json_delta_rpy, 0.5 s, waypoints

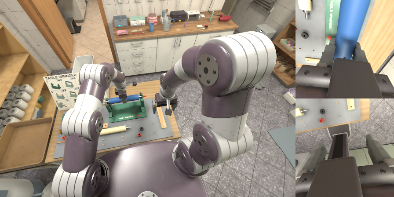R 314 -155 1229, 0 0 -100, 0 -100 0, 94. L 530 62 1064, 1 0 -100, 100 0 1, 41. Base. Camera 13 -13 1810, 55 -10 -83, -18 -98 0

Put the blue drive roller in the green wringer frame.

{"right": {"position": {"x": -0.2, "y": 0.0, "z": 0.0}}, "left": {"position": {"x": -2.7, "y": -0.7, "z": -81.4}, "grip": 0.33}, "base": {"forward": 0.1, "left": -0.1, "turn_left": 0.0}}
